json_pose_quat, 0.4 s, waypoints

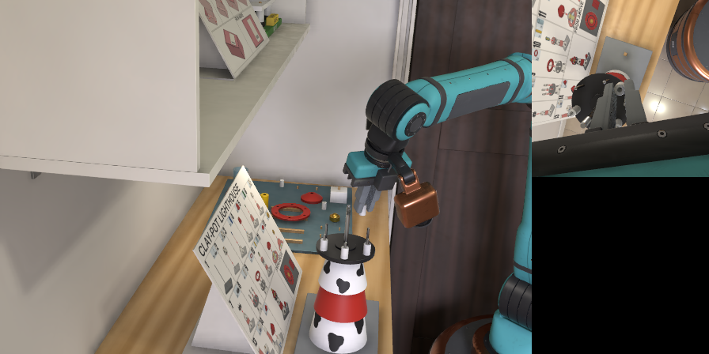R 313 569 1050, 28 -20 -94, -59 -81 -1, 12. Camera -151 1630 1557, 51 -78 -37, -83 -56 3
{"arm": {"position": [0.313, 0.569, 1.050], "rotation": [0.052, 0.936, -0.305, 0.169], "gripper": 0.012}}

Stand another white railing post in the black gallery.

{"arm": {"position": [0.290, 0.587, 1.042], "rotation": [0.051, 0.936, -0.305, 0.166], "gripper": 0.000}}
